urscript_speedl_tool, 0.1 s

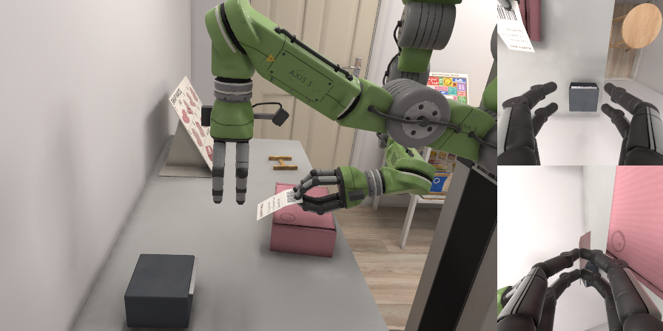R 140 390 742, -96 26 6, 26 96 -1, 0, tips 18 -5 146, 18 5 146, -18 5 145, -18 -5 145. L -17 283 567, 0 100 0, 3 0 -100, 70, tips 19 43 147, 18 -43 147, -18 -44 146, -18 43 147. Base. Camera 543, 2 40 92, 100 -6 0

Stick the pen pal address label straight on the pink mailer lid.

speedl(in_tool([0.199, 0.033, -0.127, 0.02, 0.09, 0.05]), a=5) # right
rq_move(255) # right
set_thumb([0.000, 0.000, 0.000]) # right
set_index([0.000, 0.000, 0.000]) # right
set_middle([0.000, 0.000, 0.000]) # right
set_ring([0.000, 0.000, 0.000]) # right
speedl(in_tool([0.000, 0.000, 0.000, 0.00, 0.00, 0.00]), a=5) # left
rq_move(112) # left
set_thumb([0.000, 0.000, 0.000]) # left
set_index([0.000, 0.000, 0.000]) # left
set_middle([0.000, 0.000, 0.000]) # left
set_ring([0.000, 0.000, 0.000]) # left
set_base([0.000, 0.000, 0.00])
